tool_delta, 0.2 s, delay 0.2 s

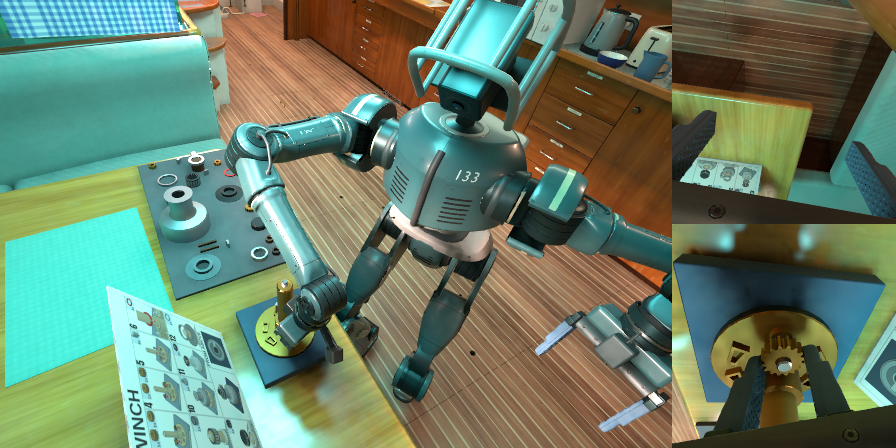R -29 698 403, -26 94 22, -65 0 -76, 33. L 407 519 238, -31 94 -13, 39 1 -92, 110. Base. Camera 772, 6 68 73, 100 -9 0

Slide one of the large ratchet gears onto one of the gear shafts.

R502500509500500500467 L500500500 B500500500
